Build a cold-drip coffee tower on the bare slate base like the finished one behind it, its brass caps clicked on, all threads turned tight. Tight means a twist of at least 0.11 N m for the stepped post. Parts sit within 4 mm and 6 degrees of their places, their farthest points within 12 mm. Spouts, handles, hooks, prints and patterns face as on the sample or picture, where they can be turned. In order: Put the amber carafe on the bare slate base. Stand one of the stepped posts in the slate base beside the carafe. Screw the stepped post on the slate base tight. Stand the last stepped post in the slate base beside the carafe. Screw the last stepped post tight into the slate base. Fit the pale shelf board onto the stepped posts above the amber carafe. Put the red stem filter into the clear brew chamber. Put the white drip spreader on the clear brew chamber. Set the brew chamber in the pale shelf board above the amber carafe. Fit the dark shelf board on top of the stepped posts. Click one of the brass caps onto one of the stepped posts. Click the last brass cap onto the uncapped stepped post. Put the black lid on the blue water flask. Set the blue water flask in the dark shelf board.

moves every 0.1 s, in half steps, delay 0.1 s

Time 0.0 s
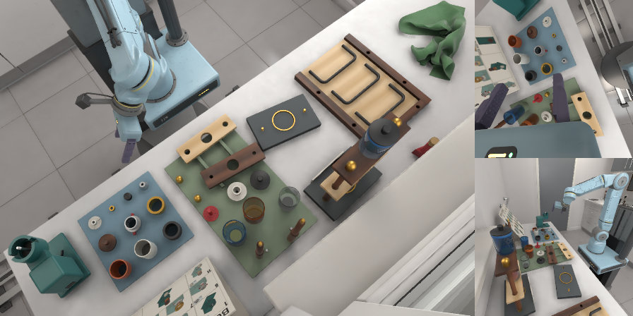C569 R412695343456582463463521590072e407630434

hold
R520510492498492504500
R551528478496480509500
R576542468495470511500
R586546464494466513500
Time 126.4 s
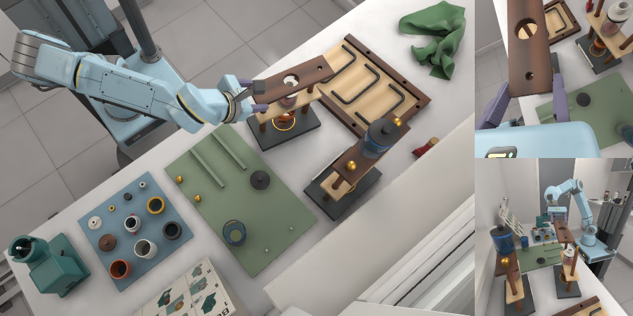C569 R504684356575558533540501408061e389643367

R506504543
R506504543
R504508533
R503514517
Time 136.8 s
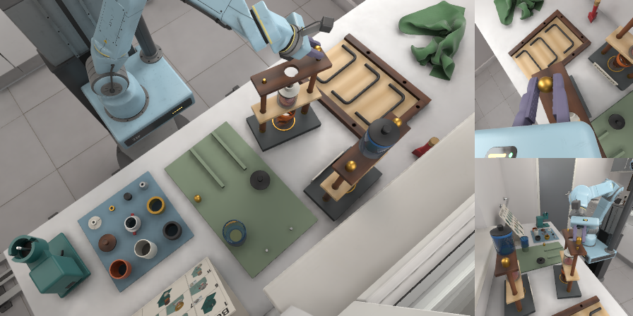C569 R541681388575565511515500401020e434645426

R504516500
R498516499
R500514500
R500510500
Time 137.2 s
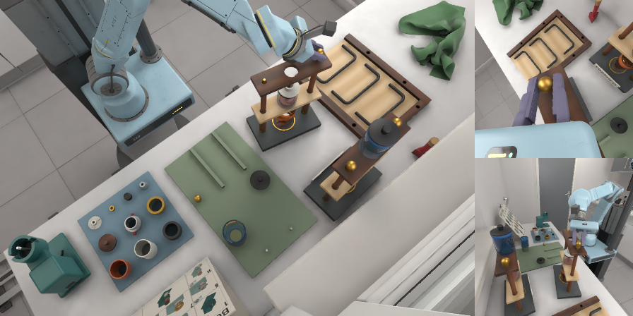C569 R541684388576564512515500401020e434646426

hold
hold
R500500500
R500502500
R502510501
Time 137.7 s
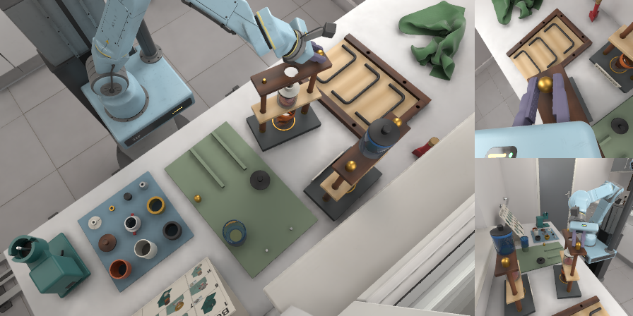C569 R541685387576564511515500401020e435646426

R502520501
R504528500
R506538501500500500500
R506538501
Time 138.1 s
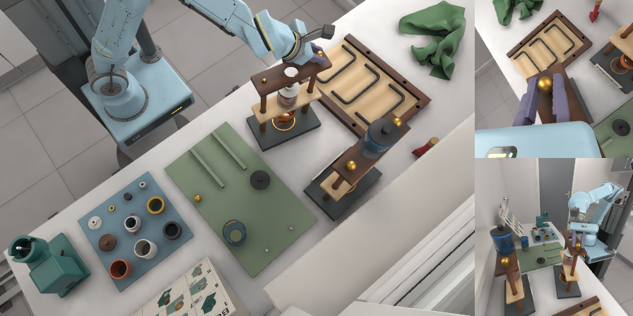C569 R541686387577563512515501401021e434646425

hold
hold
hold
R502512501
R500498500
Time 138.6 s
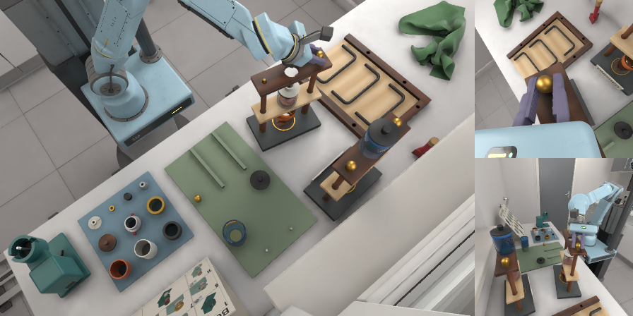C569 R541687387578562512514501401020e434646425

R500494500
hold
hold
R498494499500500500512
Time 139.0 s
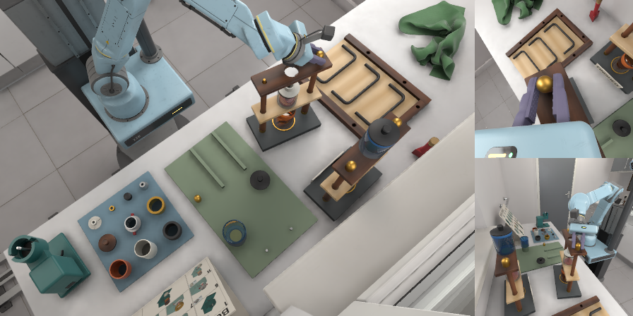C569 R541687388576564512515501401020e434646425

hold
hold
hold
R501502498
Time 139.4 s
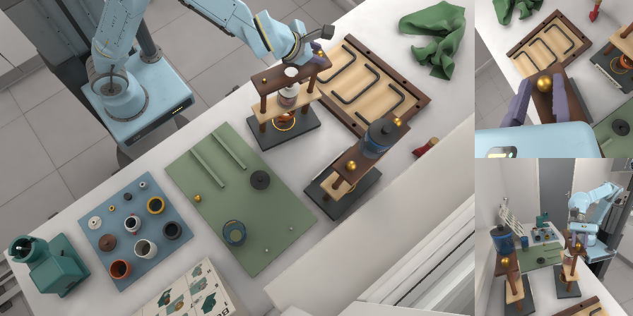C569 R541686387576564512515501401032e434645425

R502500492
R503502490
R501502494
hold
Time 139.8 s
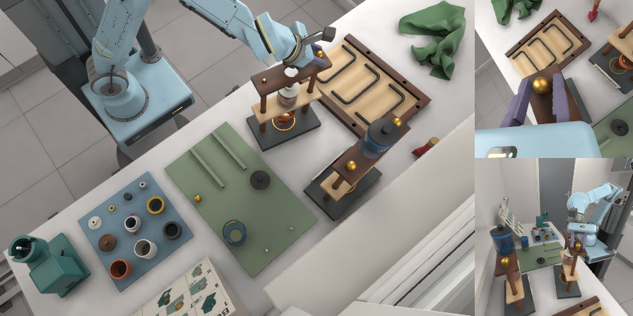C569 R541686386576564512515500401032e435646425

hold
R465488494
R429478486e439466497
R410470470500502500500
R414472457500506500500
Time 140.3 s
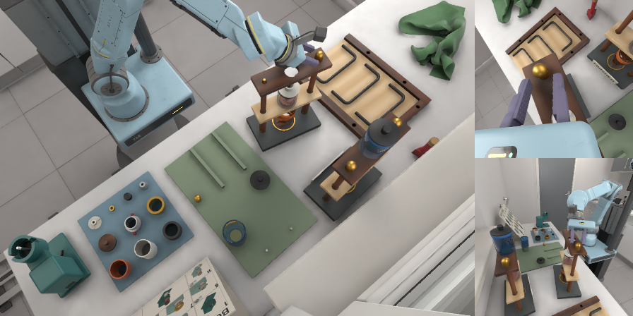C569 R534684384576563512515501401032e428642424

R420470435500512500500
R431470422500516500500
R439484415500518500500
R435496413498518499500
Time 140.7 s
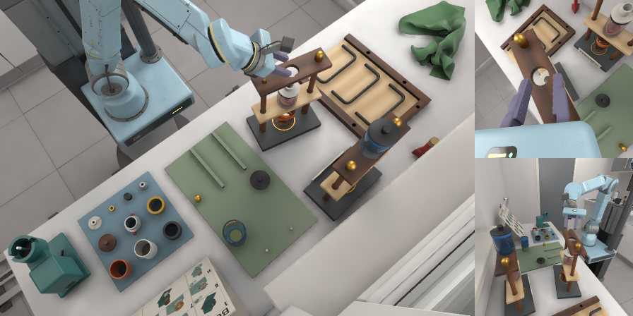C569 R515677369578563504505501400032e412635418

R430518420498520499500
R430540429501522498500
R429558439501522498500e470492488
R435568451498520499500e478494491
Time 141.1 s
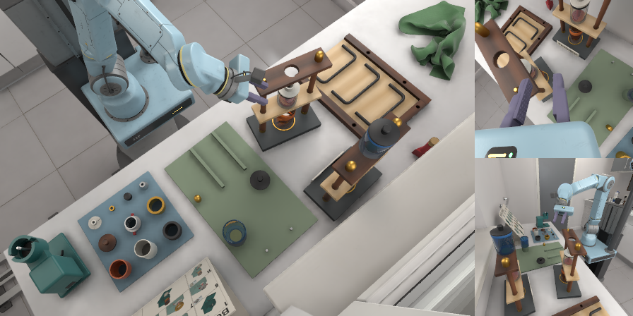C569 R500683352578562492490501401032e405633414

R436578458498518499500e485496490
R435578460500518500500e494498488
R437580461500518500500e505502489
R436580462499518497500e519506489
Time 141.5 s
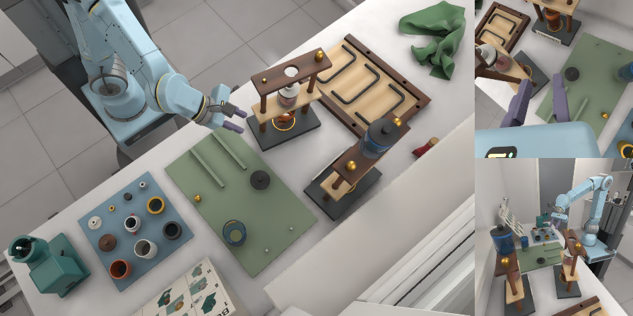C569 R487697344577561482477500403032e403633412

R437582461499518497500
R435582460500518500500
R437580461500518500500
R436580462498518499504
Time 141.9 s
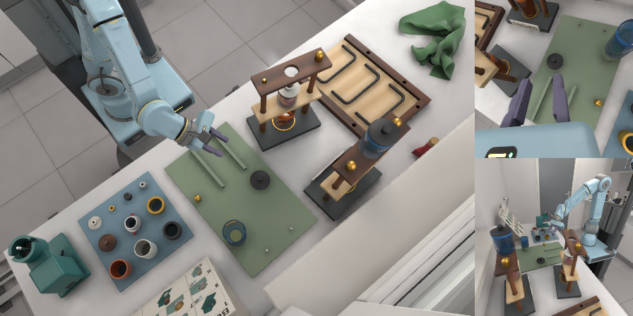C569 R472717335574560470463500407032e413636408

R439580462498518499500
R439580462499518497507
R438580463501518498500e579548442
R434580462500518500510e576556430
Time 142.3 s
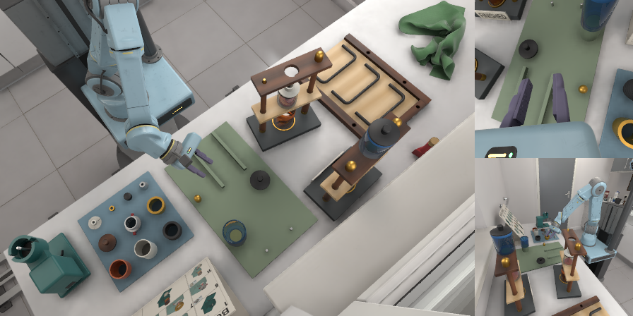C569 R460732327571559461452500412032e425641401

R440576462498516499500e561558423
R445568467498514499500e545556424
R465542481500510500500
R487514494
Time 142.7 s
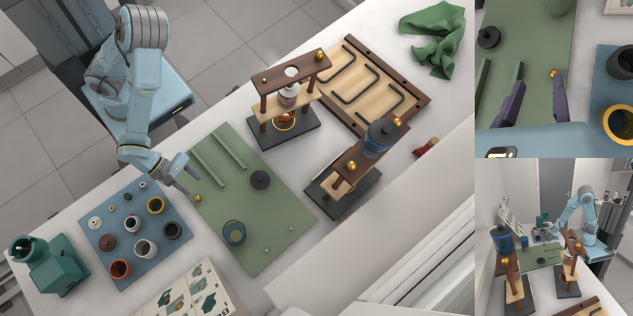C569 R447749319566558452441499419042e439654385

hold
hold
R512514494
R519526487
